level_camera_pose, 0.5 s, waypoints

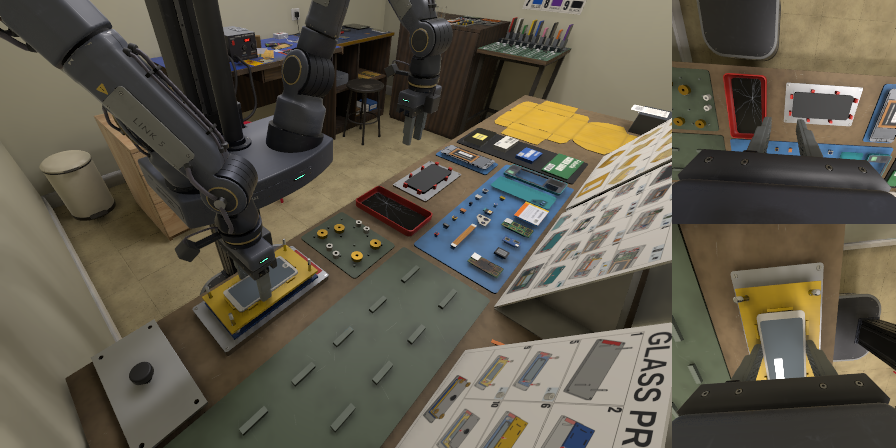R -150 481 385, 0 100 0, -71 0 70, 61. L 201 361 764, 0 100 0, 72 0 69, 35. Base. Camera 533, 1 65 76, 100 -1 0
R463620346500600500429500570061 L550590441500600500572500569035 B500500500

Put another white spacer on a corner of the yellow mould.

R463620346500600500429500571074 L550590441500600500572500570035
